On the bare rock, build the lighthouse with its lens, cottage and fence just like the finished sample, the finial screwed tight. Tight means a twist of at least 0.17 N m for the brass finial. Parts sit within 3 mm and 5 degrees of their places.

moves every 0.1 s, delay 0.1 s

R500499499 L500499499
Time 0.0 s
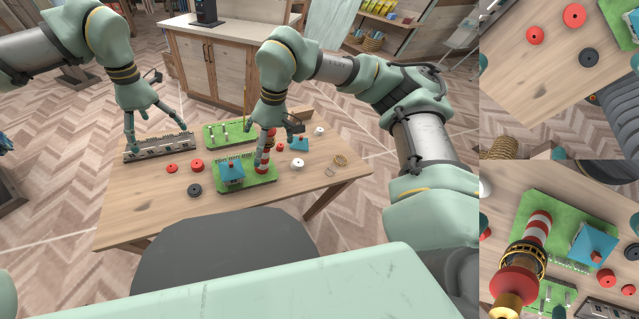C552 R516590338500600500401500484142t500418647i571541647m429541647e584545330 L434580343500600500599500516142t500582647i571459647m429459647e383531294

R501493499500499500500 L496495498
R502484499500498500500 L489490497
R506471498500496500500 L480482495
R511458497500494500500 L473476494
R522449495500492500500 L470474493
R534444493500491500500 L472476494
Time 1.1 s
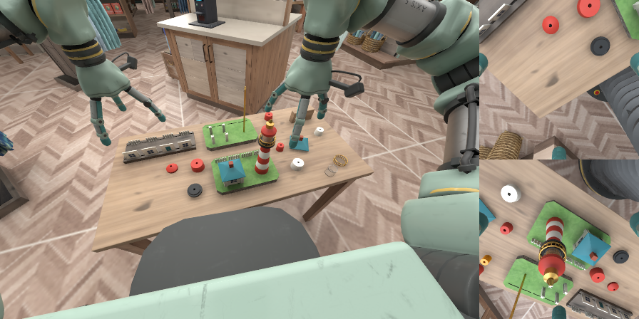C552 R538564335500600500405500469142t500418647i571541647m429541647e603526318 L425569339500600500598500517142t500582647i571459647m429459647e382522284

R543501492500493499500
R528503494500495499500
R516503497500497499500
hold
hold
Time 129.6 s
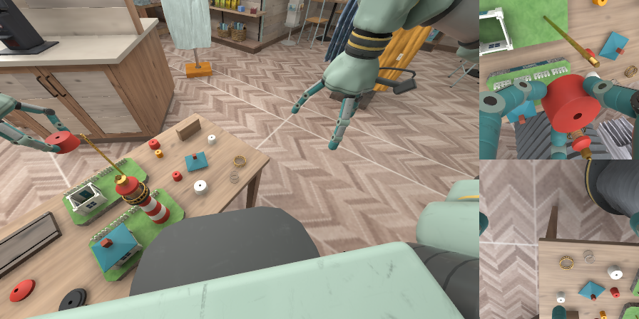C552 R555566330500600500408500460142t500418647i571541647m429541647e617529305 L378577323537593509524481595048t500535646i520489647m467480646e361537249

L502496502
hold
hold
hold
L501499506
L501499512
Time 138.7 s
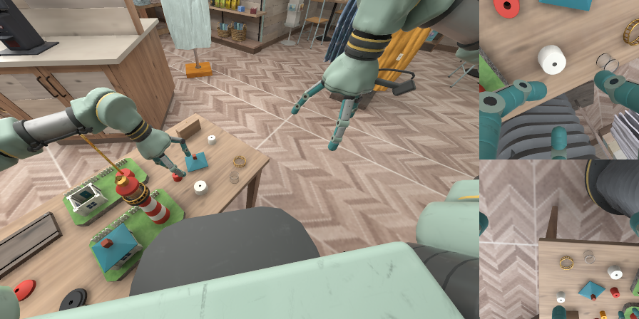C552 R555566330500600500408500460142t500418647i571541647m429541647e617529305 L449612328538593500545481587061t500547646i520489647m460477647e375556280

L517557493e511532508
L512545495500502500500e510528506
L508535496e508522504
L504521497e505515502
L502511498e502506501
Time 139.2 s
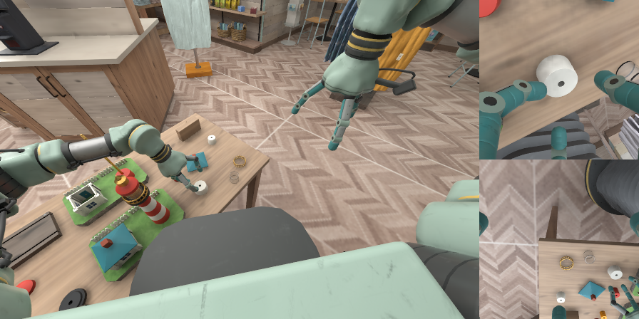C552 R555566330500600500408500460142t500418647i571541647m429541647e617529305 L456633326537593499548482586061t500547646i520489647m460477647e379567283

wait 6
L499498499
hold
hold
L500504498501500500500
L500509498
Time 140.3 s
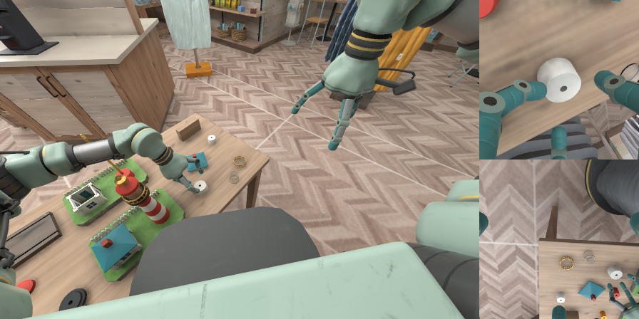C552 R555566330500600500408500460142t500418647i571541647m429541647e617529305 L456636326537593499548482586061t500547646i520489647m460477647e380569283

L500515498501500499500
L500517499
L500519499
L500520499
L500518499
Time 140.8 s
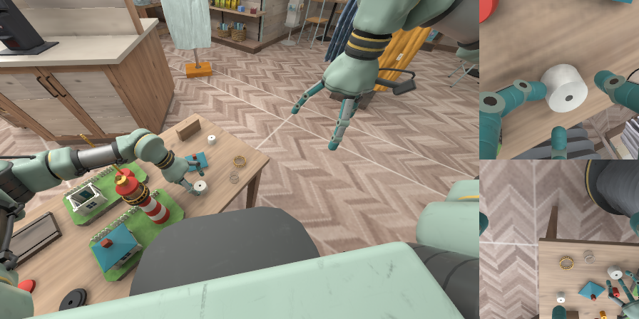C552 R555566330500600500408500460142t500418647i571541647m429541647e617529305 L456641326538592499548481585061t500547646i520489647m460477647e380572283

L500514499
L500509499
hold
hold
Li502499501
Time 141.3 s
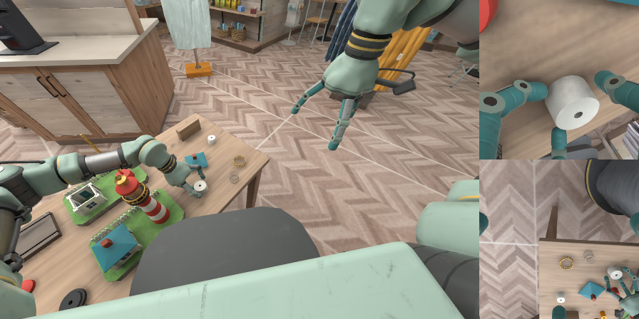C552 R555566330500600500408500460142t500418647i571541647m429541647e617529305 L456646326538592500548480585061t500547646i519489646m460477647e381575283

Li503499501
Li504498502
Lt500489500i505498502m509505500
Lt500487500i506497503m511506500
Li507497503
Li508497503
Lt500496500i509496503m504503499
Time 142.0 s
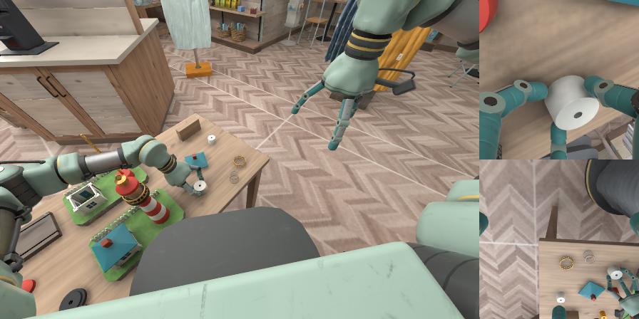C552 R555566330500600500408500460142t500418647i571541647m429541647e617529305 L456646326538592500548480585047t500536647i519489646m468481647e381575283

Lt500494500m506506499
Lt500492499i509496503m507508498
Lt500492499i510496503m508509497
Lt500491498m509511496
Lt500491497m510512495
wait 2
L498495499
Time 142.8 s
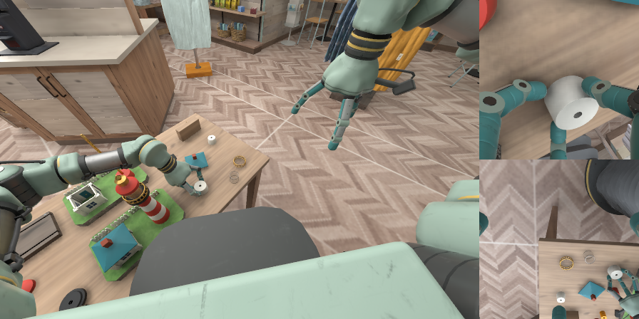C552 R555566330500600500408500460142t500418647i571541647m429541647e617529305 L456646326538592500548480585045t500534647i520488647m471482646e381575283

L497489500500499500500
L494481502500496500500
L491474505500492500500t500500499i495501498m499501500
L486468507500486500500t500499499m499502501
L482463509500482500500i493503497m499503501
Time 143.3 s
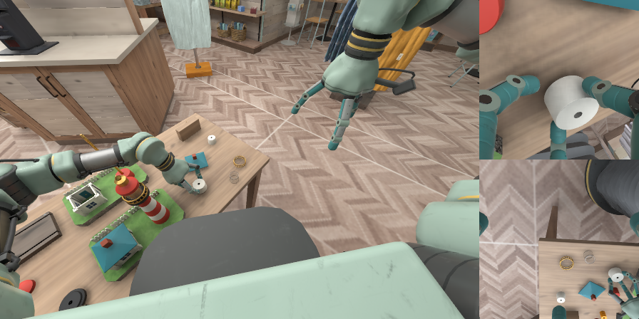C552 R555566330500600500408500460142t500418647i571541647m429541647e617529305 L455642327538592501546481587050t500535647i527486649m471482646e380573282

L477459511500478500500t500497499i498501499m501505501
L472456513500476500500t500496500m503505500
L469455512500475500500t500499501m502500500
L467454512500474500500t500501501
L466454511500474500500m500497499
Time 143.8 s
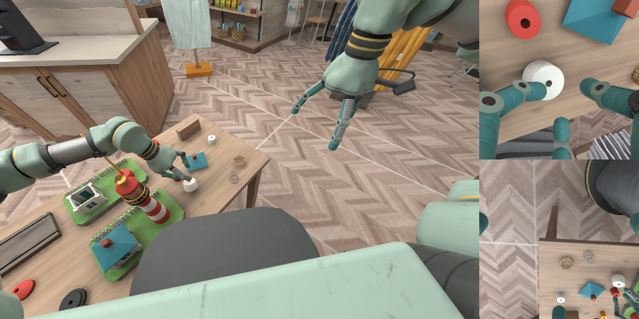C552 R555566330500600500408500460142t500418647i571541647m429541647e617529305 L447627331536593511520481596042t500532646i520488646m471486647e374565277

L465454510500474500500
L464455509500475500500t500501500
L463455508500474500500
L462456506500475500500
L461456505500474500500
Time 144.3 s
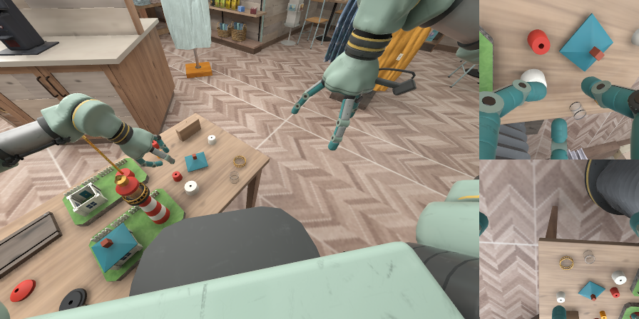C552 R555566330500600500408500460142t500418647i571541647m429541647e617529305 L433611336531593522487481597044t500534647i520488646m471483646e368557270

L459458503500474500500
L459459501500474500500
L458460499500475500500
L458460498500475501500
L457461496500475501500
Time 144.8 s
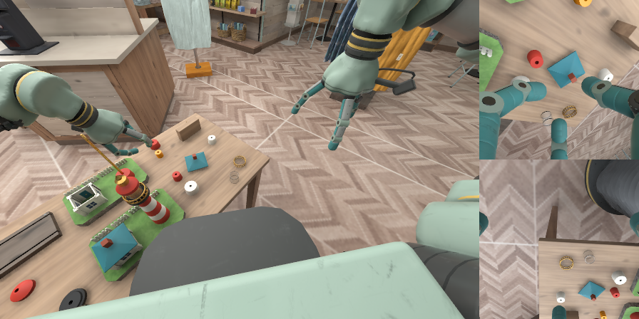C552 R555566330500600500408500460142t500418647i571541647m429541647e617529305 L417595338522592531455481587044t500534647i520488646m471483646e364550262

L457462495500474501500
L458466493500474500500
L460469492500474500500
L465474491500476500500
L469479491500478500500e497489488
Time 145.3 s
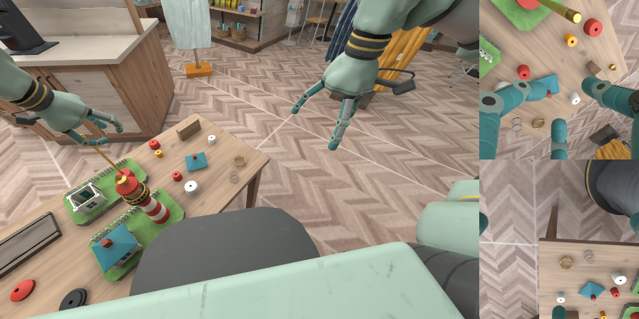C552 R555566330500600500408500460142t500418647i571541647m429541647e617529305 L401581336510593537429481568044t500534647i520488646m471483646e362544255

L475485492500483500500
L480489493500487501500
hold
L494496497
hold
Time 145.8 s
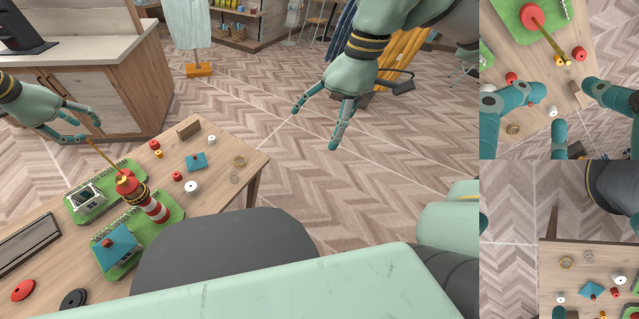C552 R555566330500600500408500460142t500418647i571541647m429541647e617529305 L391576333501593538415481550044t500534647i520488646m471483646e361542250

hold
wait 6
Lt500511500m490494500
hold
L501499498
hold
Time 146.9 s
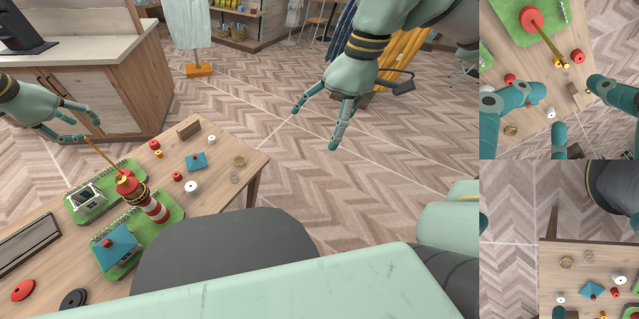C552 R555566330500600500408500460142t500418647i571541647m429541647e617529305 L390576333500593538415480549054t500542647i520488646m465480647e361541250

hold
L501498499
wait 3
L505497498500502500500
L509496498500505500500
L516500497500510500500
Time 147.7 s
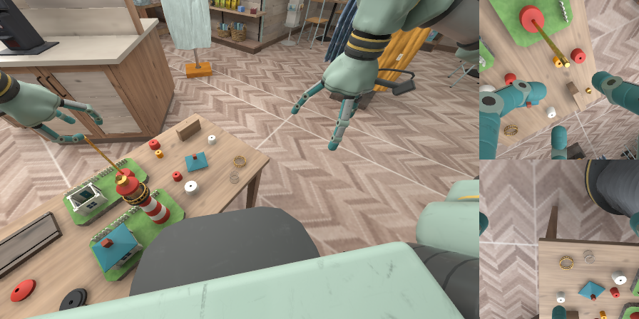C552 R555566330500600500408500460142t500418647i571541647m429541647e617529305 L391575333500593538415480549059t500545647i520488646m461478646e361541250

L521506496500516500500
L527515495500521499500
L531521494500524499500
L534527494500525499500
L536531494500526500500
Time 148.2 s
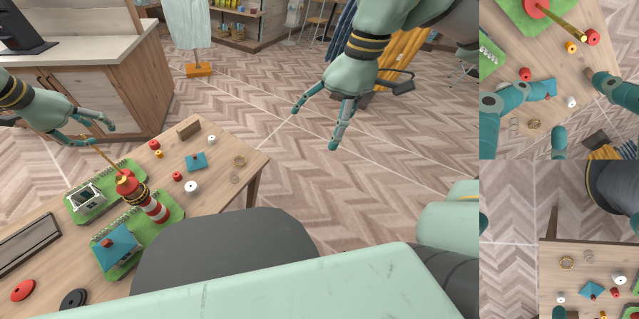C552 R555566330500600500408500460142t500418647i571541647m429541647e617529305 L398579332508593537427481565059t500545647i520488646m461478646e361543251

L538534494500526500500
L539536493500527500500
L539537493500527499500
L538538493500527499500
L538538494500526499500
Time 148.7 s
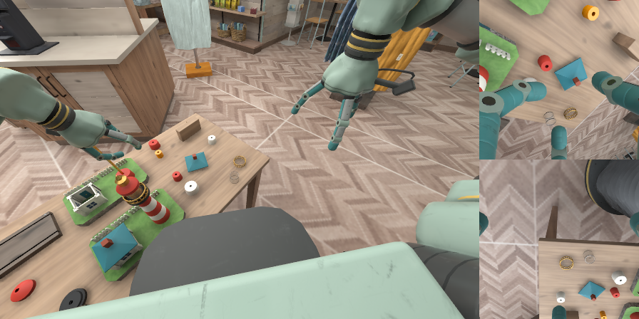C552 R555566330500600500408500460142t500418647i571541647m429541647e617529305 L413592330520593532453481586059t500545647i520488646m461478646e361548254

L537538494500526500500
L537539494500526500500
L537539494500527500500e509516521
L536540494500527499500e512515524
L535540495500526499500e513518524
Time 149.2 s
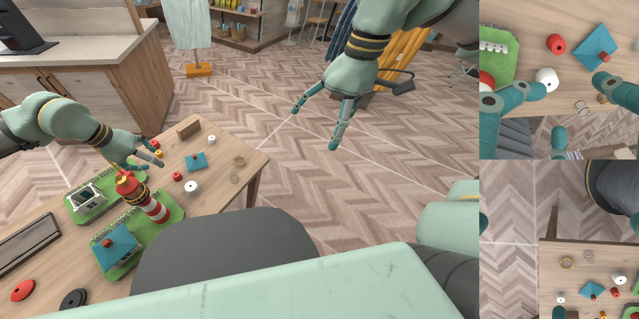C552 R555566330500600500408500460142t500418647i571541647m429541647e617529305 L427607328530593522485481597059t500545647i520488646m461478646e364555261

L534540495500526500500e515519526
L533540495500526500500e517519527
L530539495500526500500e518520526
L527537496500526500500e518519525
L522532496500525500500e517517522
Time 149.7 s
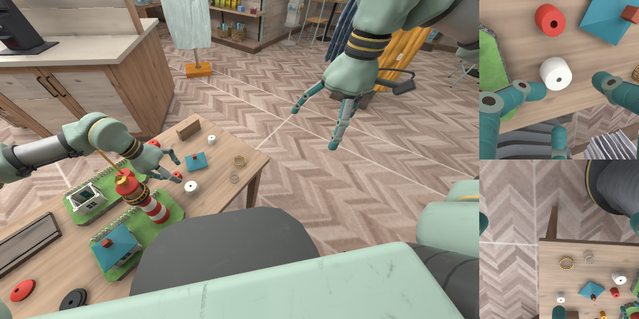C552 R555566330500600500408500460142t500418647i571541647m429541647e617529305 L441624326536593509523482596059t500545647i520488646m461478646e369561271

L518528497500523500500e516514520
L513523498500518500500e513510516
L509518498500513500500
L505512499501508500500
hold
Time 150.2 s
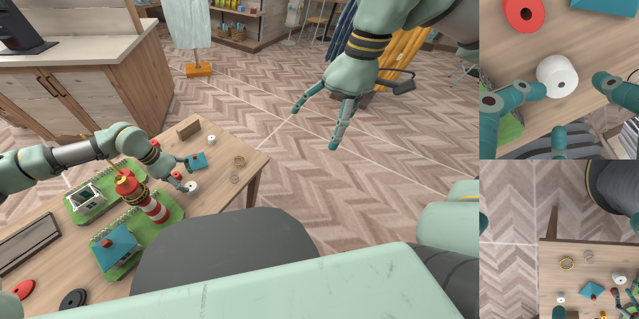C552 R555566330500600500408500460142t500418647i571541647m429541647e617529305 L447634325537593499547482587059t500545647i520488646m461478646e375566278

hold
hold
hold
L499503499
L498508499500500499500
L498514499
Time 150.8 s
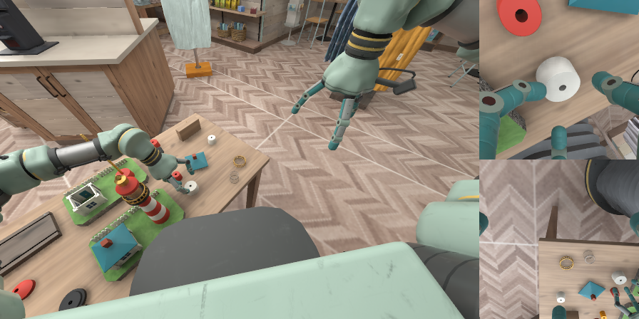C552 R555566330500600500408500460142t500418647i571541647m429541647e617529305 L448636325537593499549481585059t500545647i520488646m461478646e375567278

L499518499
L499520499
L500521499
L500519499
L500515499
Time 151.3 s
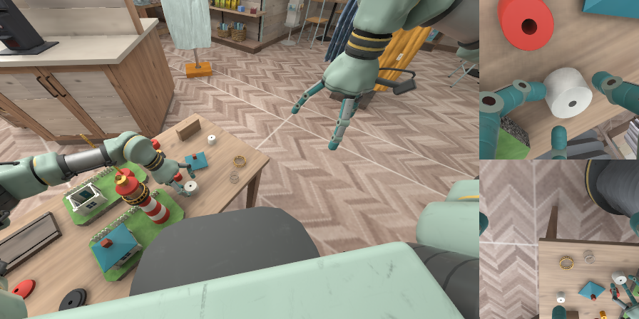C552 R555566330500600500408500460142t500418647i571541647m429541647e617529305 L447642325538592499549481585059t500545647i520488646m461478646e376571278

hold
L500504499
L500501499i500500501
Li501500502
Li502500502
Li504499503
Lt500490500i506498502m509506500
Lt500489500i508497502
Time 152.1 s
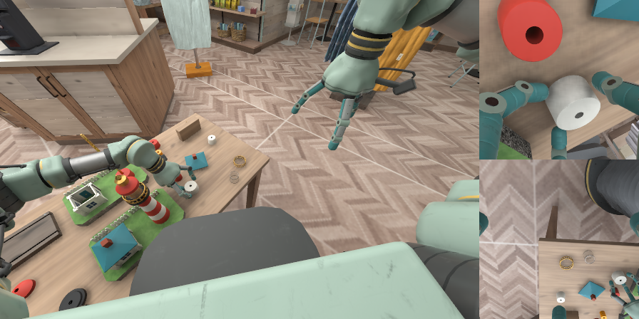C552 R555566330500600500408500460142t500418647i571541647m429541647e617529305 L447646325538593499549481585057t500545647i518489646m461478646e376573278

Li509496501m508505500
Li510495501
Lt500496499i510495501m505502500
Lt500495499m507504500
Lt500494498i508496503m508505499
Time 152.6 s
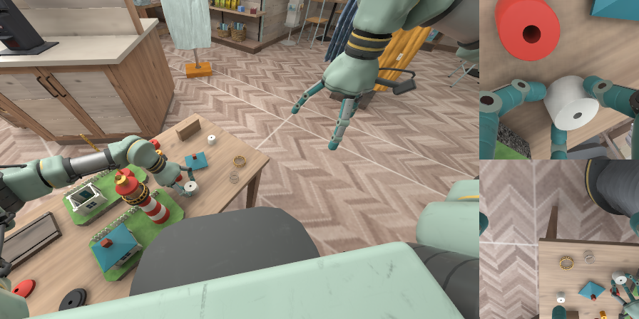C552 R555566330500600500408500460142t500418647i571541647m429541647e617529305 L447646325538592499549481585047t500535647i520488645m468481647e376573278

Lt500493499i505497504m508507499
Lt500493498i501499503m509508497
Li498500503m508510496
hold
hold
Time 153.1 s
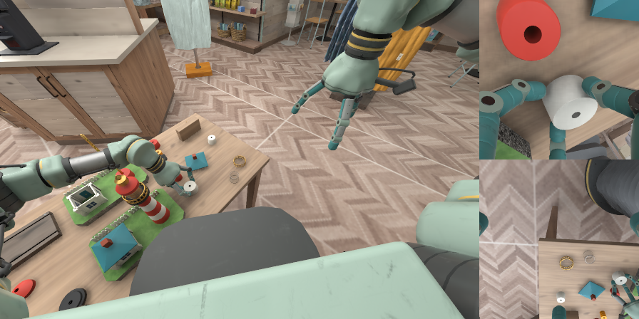C552 R555566330500600500408500460142t500418647i571541647m429541647e617529305 L447646326538593499549481585044t500534647i520488646m472482647e376573278

hold
L501495498500499500500
L500489498
L498482499500496500500
L495475500500492500500t500498500i501499498m496502501
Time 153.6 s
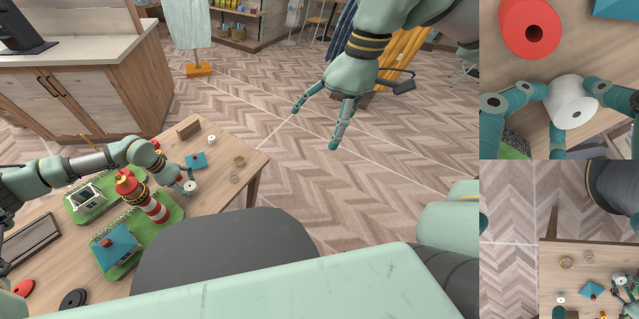C552 R555566330500600500408500460142t500418647i571541647m429541647e617529305 L447646325538593499548481585043t500535647i518489647m473482646e376573278

L492468500500486500500t500497500m495503501
L488463500500481499500t500496499i500500498m494504500
L483458501500477499500t500495499m497505500
L479455501500476500500t500498499m501502499
L476453501500475500500t500501500m503498499
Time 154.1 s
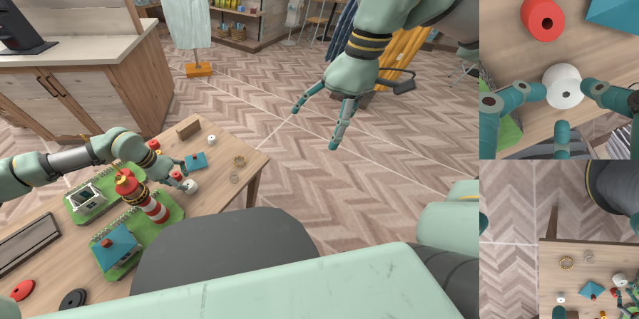C552 R555566330500600500408500460142t500418647i571541647m429541647e617529305 L444634326538592506532481593044t500532646i519488646m467486647e372568274

L474452502500475500500t500503501i501500501m504497500
L472453502500474500500
L470453503500474500500
L469454503500474500500i500501500
L468455503500474500500
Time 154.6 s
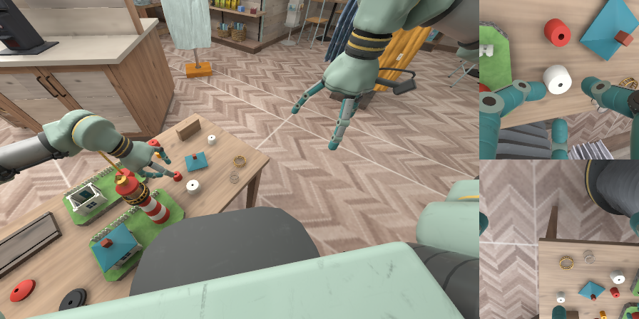C552 R555566330500600500408500460142t500418647i571541647m429541647e617529305 L434617327534592518500481598045t500534647i520488647m470483647e366560265

L467456503500474500500
L466457503500474500500
L465458503500475500500
L464458503500475500500
L463459504500475500500
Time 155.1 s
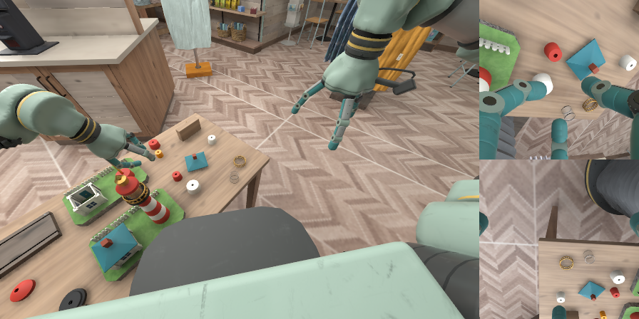C552 R555566330500600500408500460142t500418647i571541647m429541647e617529305 L421600329526592528467481592044t500534647i520489647m470483647e362553257

L462460504500474500500
L462462504500474500500e497482489
L462464504500474500500
L463467504500474500500
L465470503500474500500
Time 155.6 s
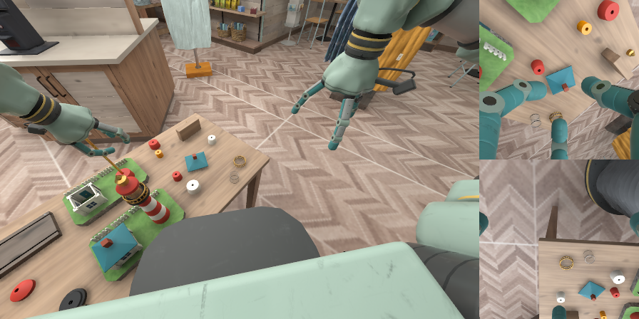C552 R555566330500600500408500460142t500418647i571541647m429541647e617529305 L406586331515592535438481576044t500534647i520489647m470483647e361546252

L468475502500476500500
L472480502500478500500
L477485501500483500500
L482490501500487500500
L488493500
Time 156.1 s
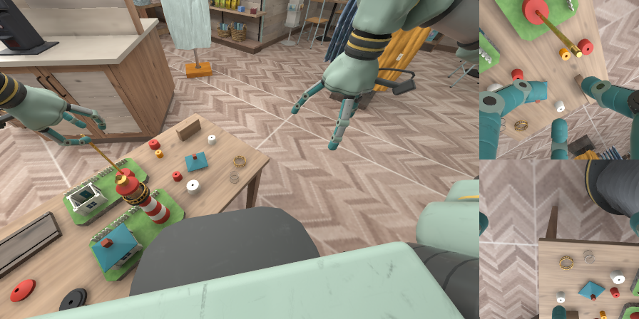C552 R555566330500600500408500460142t500418647i571541647m429541647e617529305 L394577333504592538418482554044t500534647i520489647m470483647e360543250

hold
hold
hold
hold
Lt500511500m491494500
hold
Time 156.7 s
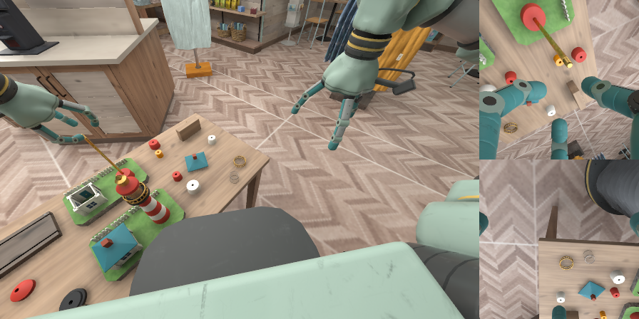C552 R555566330500600500408500460142t500418647i571541647m429541647e617529305 L390576333502592538414482548044t500534647i520489647m470483647e360542249

hold
hold
hold
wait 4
L504497498500502501500
L509497498500505501500
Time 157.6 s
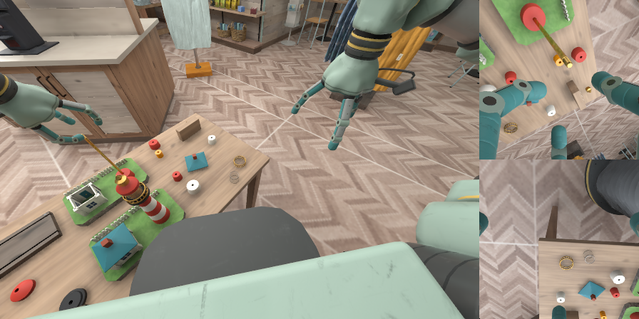C552 R555566330500600500408500460142t500418647i571541647m429541647e617529305 L391576333502592538415481548058t500544647i520489647m462478647e360542249

L516500497500510500500
L522506497500515500500
L527514496500520500500
L531521496500524500500
L535527495500526500500
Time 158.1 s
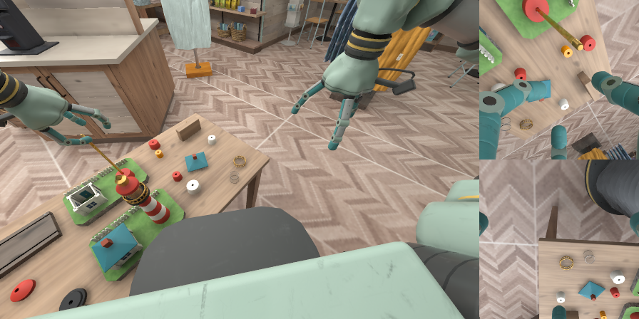C552 R555566330500600500408500460142t500418647i571541647m429541647e617529305 L396577332506592538422481559059t500544647i520489647m461478647e360543250

L538531495500526500500
L540534495500527500500
L540535495500527500500
L540536495500527500500
L539537495500526500500
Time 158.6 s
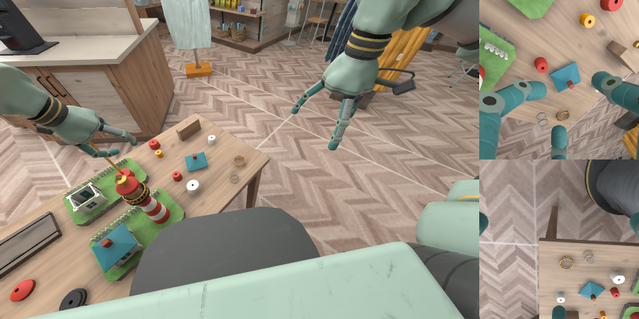C552 R555566330500600500408500460142t500418647i571541647m429541647e617529305 L410589331518593533447481582059t500544647i520489647m461478647e361547254

L539538495500526500500
L538539495500526499500
L537539495501527499500e509516520
L537539495501527500500
L536539495501527500500
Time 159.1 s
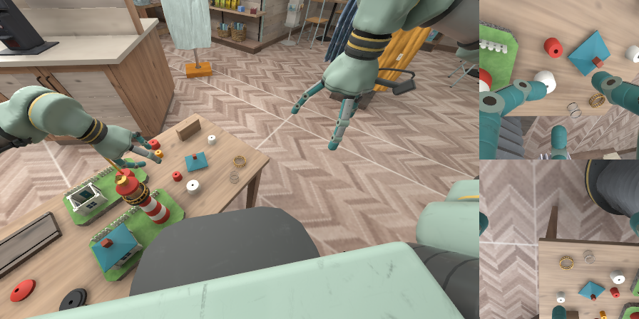C552 R555566330500600500408500460142t500418647i571541647m429541647e617529305 L427605329529593524481481596059t500544647i520489647m461478647e364554260

L536540495500526500500
L535540496500526500500
L534541496500526500500
L531539496500526500500
L528536496500526500500
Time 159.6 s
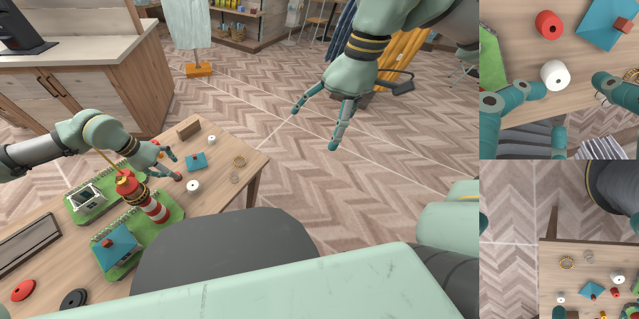C552 R555566330500600500408500460142t500418647i571541647m429541647e617529305 L440621328536593512516481597059t500544647i520489647m461478647e369561270

L523532497501525500500
L519528497501523500500
L513523498501518500500
L509518498500513500500
L504512498500508500500
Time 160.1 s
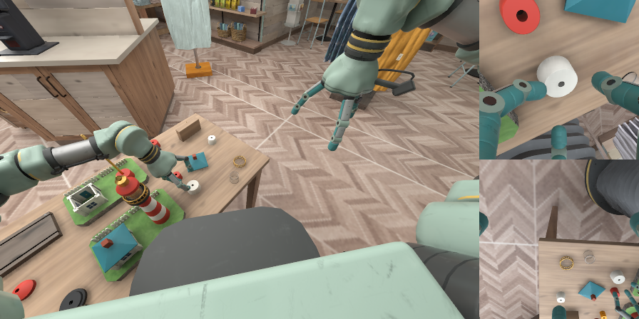C552 R555566330500600500408500460142t500418647i571541647m429541647e617529305 L448633327538593502544481588059t500544647i520489647m461478647e375567277

hold
hold
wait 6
L499499500
hold
hold
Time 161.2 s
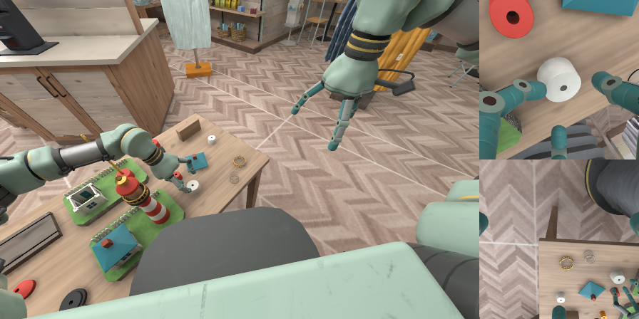C552 R555566330500600500408500460142t500418647i571541647m429541647e617529305 L449636326538593500548481585059t500544647i520489647m461478647e376569279

L500498499
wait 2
L501504498
L501509498
L501515498
L501518499
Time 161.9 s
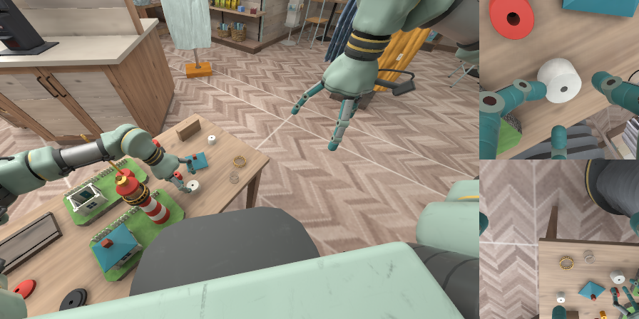C552 R555566330500600500408500460142t500418647i571541647m429541647e617529305 L449637326538593500548481585059t500544647i520489647m461478647e376569279

L500520499
L500520499
L500518499
L500514499
L500509499
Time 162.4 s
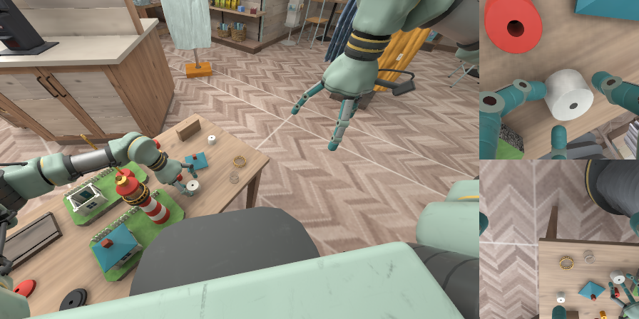C552 R555566330500600500408500460142t500418647i571541647m429541647e617529305 L449644326538593499548481585059t500544647i520489647m461478647e377573279

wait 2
Li501499501
hold
Li502497502
Lt500488500i503496502m509506500
Lt500486500i504495503m512507500
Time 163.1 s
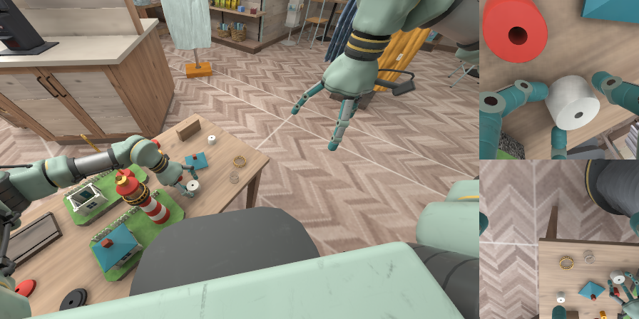C552 R555566330500600500408500460142t500418647i571541647m429541647e617529305 L449647326537593500548481585057t500544647i519489646m462478647e378575279

Li506495503
Lt500494499i506494502
Lt500494498i507494502m508505498
Lt500491498i508494502m511508497
Lt500489497i508495502m513511496
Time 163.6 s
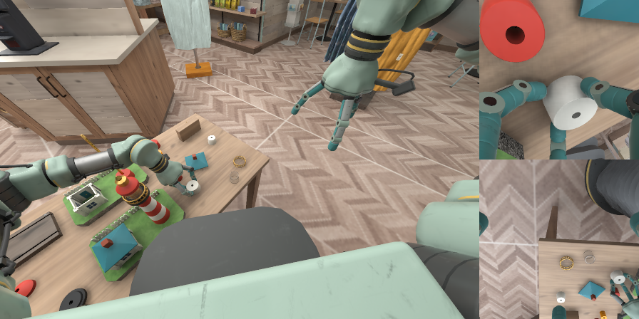C552 R555566330500600500408500460142t500418647i571541647m429541647e617529305 L449646327538593500549480585044t500532647i520488647m471481647e378574279

Lt500488497m514514495
Lt500487496i507496502m514516494
Lt500486496m514518493
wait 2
L499499498
L499498498
L499496498
L499494499
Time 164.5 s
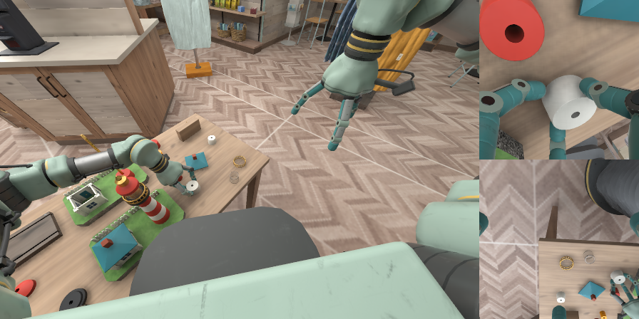C552 R555566330500600500408500460142t500418647i571541647m429541647e617529305 L449646326538593500549481585043t500531647i521488647m472482647e377574279

L499493499
L500493499t500498499i494503499m503506499
L500494499t500497499i491506498m504508498
Lt500495498i493504498m506511497
Lt500492497i499501499m508513495
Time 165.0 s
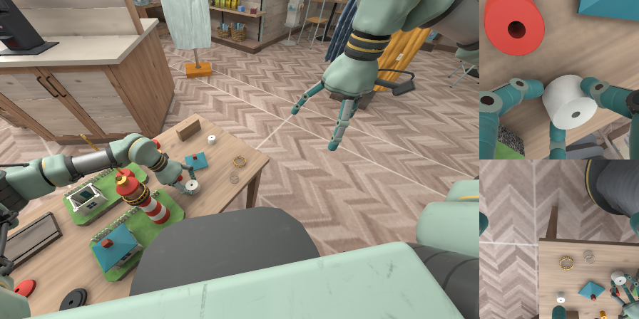C552 R555566330500600500408500460142t500418647i571541647m429541647e617529305 L449644326538593500548481585044t500533647i521488647m472482648e377573279

Lt500489496m509515494
Lt500486496m511515494
hold
L500498499
L500494499500499500500t500497500m503502500
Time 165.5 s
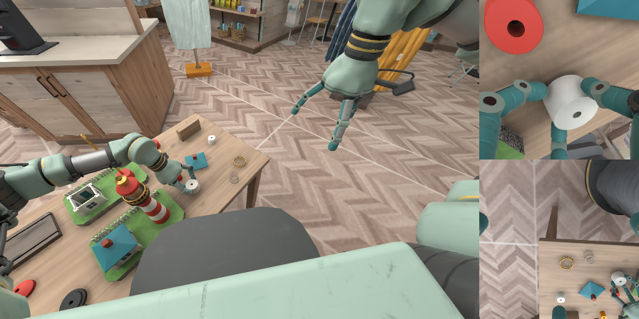C552 R555566330500600500408500460142t500418647i571541647m429541647e617529305 L449644326538593500548481585043t500533647i519489646m471483647e377573279

L499488499500496500500t500495499m505503499
L496480500500492500500t500492499m508505499
L493474500500487500500t500490498m510509497
L488468500500481500500t500488497m511513496
L483463500500477500500t500488496m512517494
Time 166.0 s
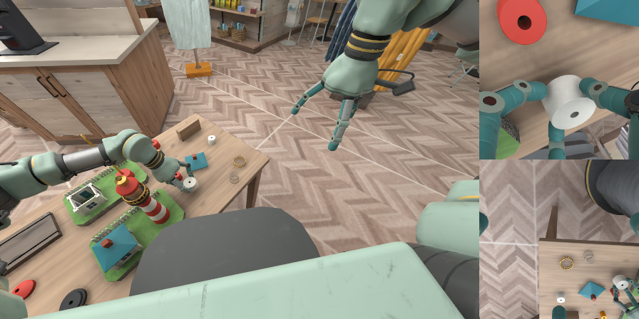C552 R555566330500600500408500460142t500418647i571541647m429541647e617529305 L448639326537593503541481589042t500531647i519489646m473480648e376571278

L477458501500474500500
L472454502500474500500e481476478
L468453501500473500500e482475477
L466452502500473500500e482475475
L465453502500473500500e485477477
